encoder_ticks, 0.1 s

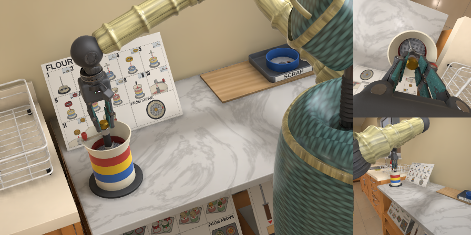R joints 120 24 60 93 -63 -74 -87, 780 -26 232, 0 -1 -100, 57 82 0, 27. Torso joints 628. Camera -258 927 1208, 51 -63 -58, -82 -56 -11
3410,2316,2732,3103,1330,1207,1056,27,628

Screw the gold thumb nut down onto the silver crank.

3440,2299,2687,3101,1371,1238,1334,21,627
